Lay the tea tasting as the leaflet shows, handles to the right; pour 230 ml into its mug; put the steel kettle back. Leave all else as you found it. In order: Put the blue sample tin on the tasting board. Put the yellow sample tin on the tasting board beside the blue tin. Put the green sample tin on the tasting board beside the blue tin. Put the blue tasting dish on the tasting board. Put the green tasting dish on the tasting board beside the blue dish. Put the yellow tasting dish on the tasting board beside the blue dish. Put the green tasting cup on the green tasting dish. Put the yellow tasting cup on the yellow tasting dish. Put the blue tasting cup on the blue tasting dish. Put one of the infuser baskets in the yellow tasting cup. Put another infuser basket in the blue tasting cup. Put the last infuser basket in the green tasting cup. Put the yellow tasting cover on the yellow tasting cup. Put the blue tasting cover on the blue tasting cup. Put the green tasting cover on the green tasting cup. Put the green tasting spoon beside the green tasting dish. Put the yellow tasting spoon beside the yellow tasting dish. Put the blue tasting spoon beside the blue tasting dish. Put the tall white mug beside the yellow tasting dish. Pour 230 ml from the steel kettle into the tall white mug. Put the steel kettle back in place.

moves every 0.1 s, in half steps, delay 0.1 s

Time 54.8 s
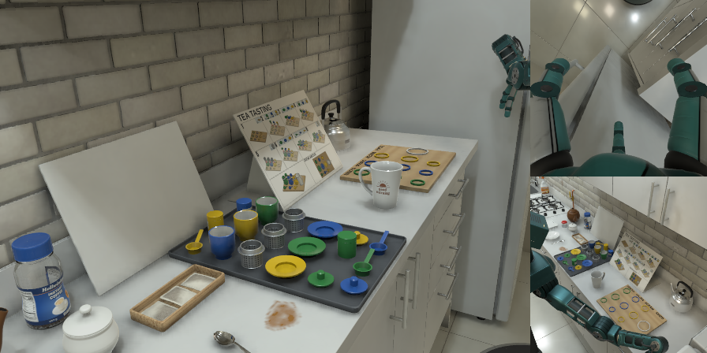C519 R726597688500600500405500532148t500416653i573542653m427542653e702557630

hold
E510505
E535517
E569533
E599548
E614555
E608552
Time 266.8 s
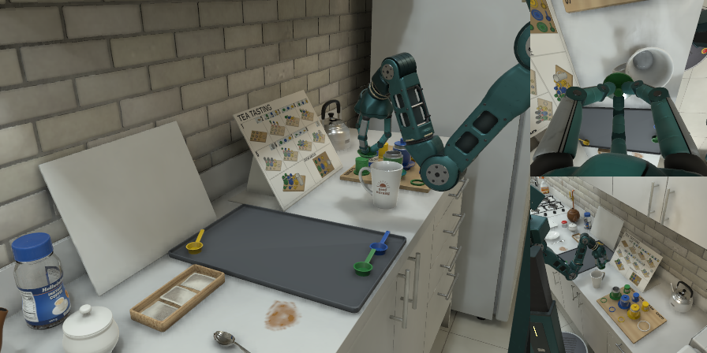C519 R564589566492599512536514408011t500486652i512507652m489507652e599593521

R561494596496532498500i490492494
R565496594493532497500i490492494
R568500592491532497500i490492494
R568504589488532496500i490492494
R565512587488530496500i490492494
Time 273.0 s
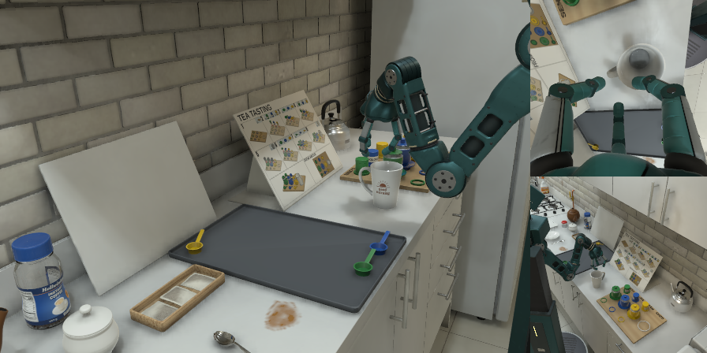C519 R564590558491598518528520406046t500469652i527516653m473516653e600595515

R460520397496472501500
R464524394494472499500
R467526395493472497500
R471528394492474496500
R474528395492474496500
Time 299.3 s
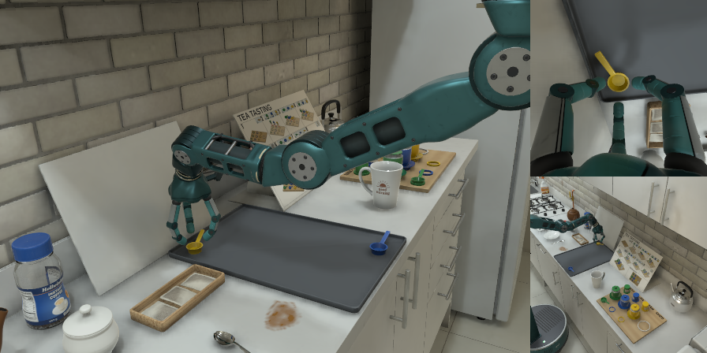C519 R449619502498600500534500406045t500469652i527516653m473515653e514561454

R502528501
R500526500
R500522500
hold
hold
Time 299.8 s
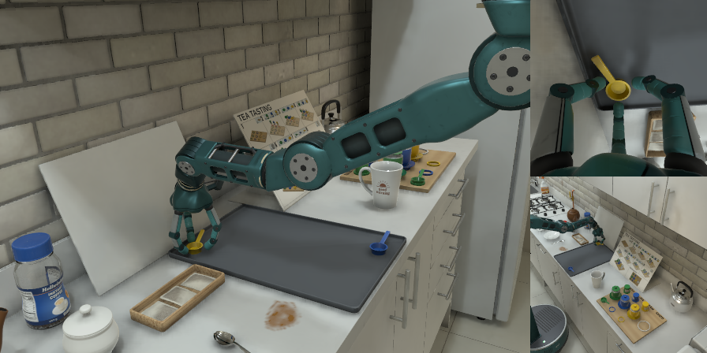C519 R449625502497600499538500407045t500469652i527516653m473515653e515562454

R500500500
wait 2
Rt500503500i497498500m503498500
Rt500505500i495497500m505497500
hold
Rt500505500i495497500m505497500
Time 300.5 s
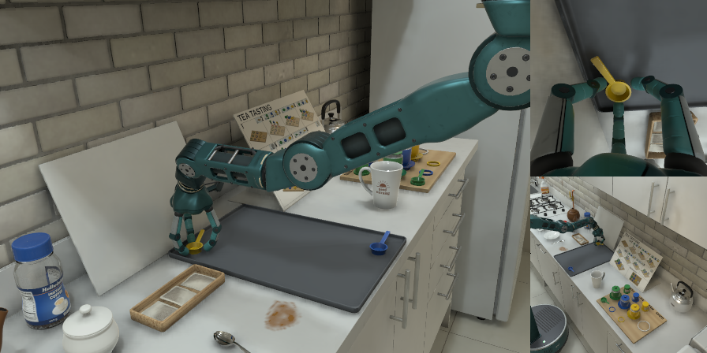C519 R449626502497600499538500407040t500472652i525514653m475514653e515562454

Rt500500501i495497500m501499500
Rt500502499i496498498m504498498
Rt500506497i492496496m509495496
Rt500510496i489494494m513493494
R500498500t500508497i491495496m510494496
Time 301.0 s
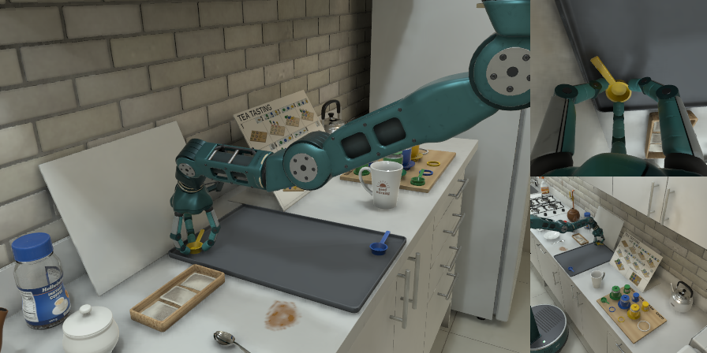C519 R449626502497600499538500407034t500474652i521512652m478513652e515562454

R500482500
R503466499502498501500
R511456494505496504500
R526456484505492509500
R534456479506490511500t500508497i491495496m510493496
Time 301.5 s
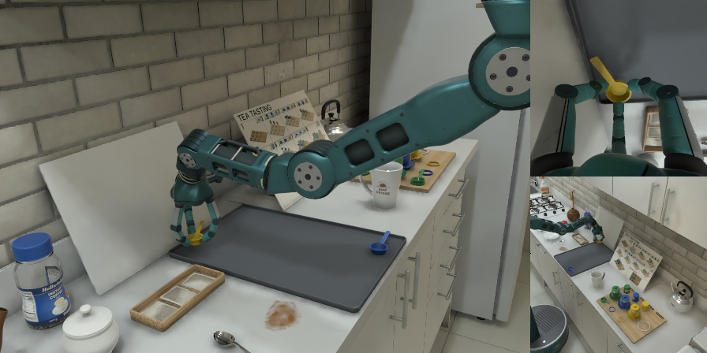C519 R450619501495600501539503408033t500474652i521512652m478513652e517565453

R543452474509488514500i490494496m511493495
R549448470512484518500m511493495
R557444465516482519500m511493495
R562440463518482520500
R560444464516482519500
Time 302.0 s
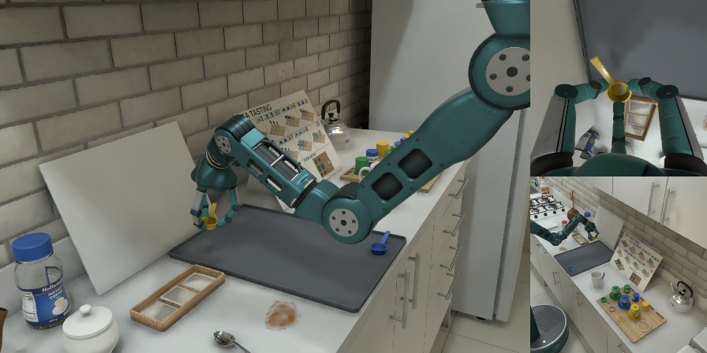C519 R462605494479597511549520415033t500475652i521512652m479512652e531584446

R547456474514486514500
R530470484509490510500
R512486492i491494496m510493496
hold
hold
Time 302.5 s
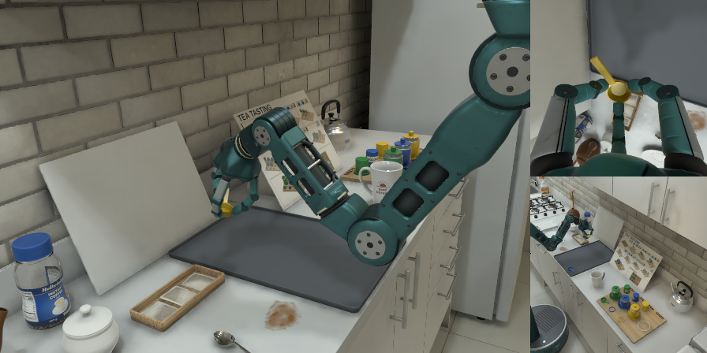C519 R470597489468593517554533422033t500475652i521512652m478512652e541593441

Rm510493496
Ri491494496m510493496
Ri491494496m510493495 B500500505
Ri491494496m510492495 B500500513
Ri491494496m510492495 B500500522
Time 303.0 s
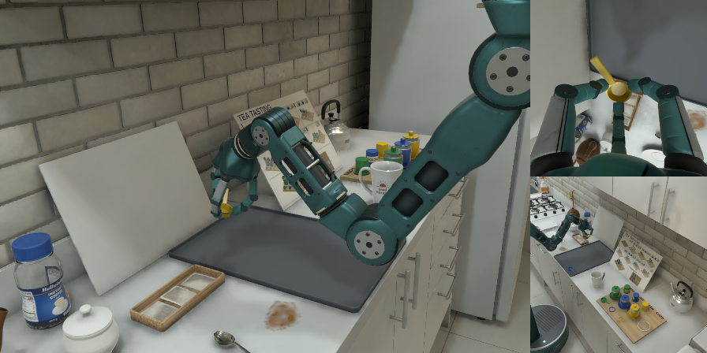C519 R469597488468593517554532423033t500475652i521512652m479512652e541592441

R499500497i491494496m510493496 B500500530
Ri491494496m510493496 B500500538
R499500497i491494496m510492496 B500500546
R499500497i491494496m510492496 B500500553
Ri491494496m510492496 B500500559
